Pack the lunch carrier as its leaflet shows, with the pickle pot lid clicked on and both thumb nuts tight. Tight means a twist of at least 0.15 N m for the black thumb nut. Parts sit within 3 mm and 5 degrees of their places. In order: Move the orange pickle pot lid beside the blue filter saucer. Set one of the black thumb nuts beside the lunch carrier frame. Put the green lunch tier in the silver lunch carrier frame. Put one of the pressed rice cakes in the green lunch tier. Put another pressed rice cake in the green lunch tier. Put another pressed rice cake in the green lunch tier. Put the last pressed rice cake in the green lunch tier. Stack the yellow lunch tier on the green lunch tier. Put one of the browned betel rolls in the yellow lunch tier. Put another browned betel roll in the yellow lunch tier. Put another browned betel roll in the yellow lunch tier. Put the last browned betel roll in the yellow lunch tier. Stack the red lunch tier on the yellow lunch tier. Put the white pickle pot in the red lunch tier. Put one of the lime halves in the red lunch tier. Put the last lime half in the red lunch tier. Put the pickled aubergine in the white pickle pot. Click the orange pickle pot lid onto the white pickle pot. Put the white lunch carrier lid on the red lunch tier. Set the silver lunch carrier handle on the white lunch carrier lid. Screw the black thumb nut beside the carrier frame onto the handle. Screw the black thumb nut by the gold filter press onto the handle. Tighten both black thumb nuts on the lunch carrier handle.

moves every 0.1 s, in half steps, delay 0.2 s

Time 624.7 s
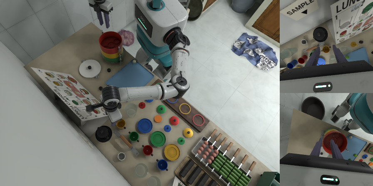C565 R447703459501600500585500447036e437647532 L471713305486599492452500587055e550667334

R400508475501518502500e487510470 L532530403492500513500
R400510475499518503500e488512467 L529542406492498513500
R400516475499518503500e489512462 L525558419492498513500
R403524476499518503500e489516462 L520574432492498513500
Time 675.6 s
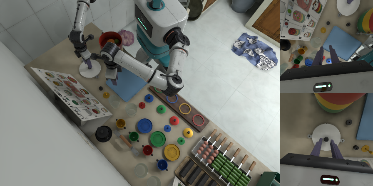C565 R421747415500600500564500423036e432669488 L474712359500600501515499599026e544666336

L519510394498524501500
L517512395498524501500e523506495
L517514395498526501500e519502497
L516516396498526501500
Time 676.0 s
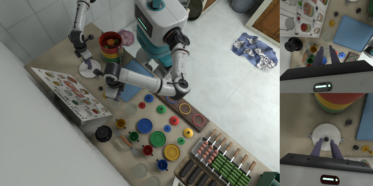C565 R421747415500600500564500423036e432668488 L478714336500600501533499594026e550669334

L517520398497524499500
L517526398497524499500
L516534401498526501500
L514544405498526501500
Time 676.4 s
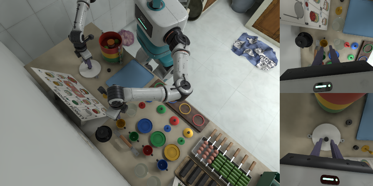C565 R421747415500600500564500423036e432668488 L482718313500600501550499587026e551671333

L512560420497524499500
L507570438496522501500
L503564465497516502500
L498550487498508501500
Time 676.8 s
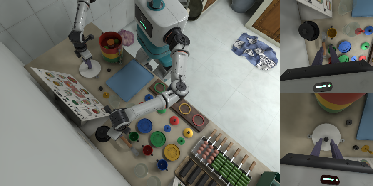C565 R421747415500600500564500423036e432668488 L485729294500600501565499576026e547676333

L498526497
L498508501
hold
hold
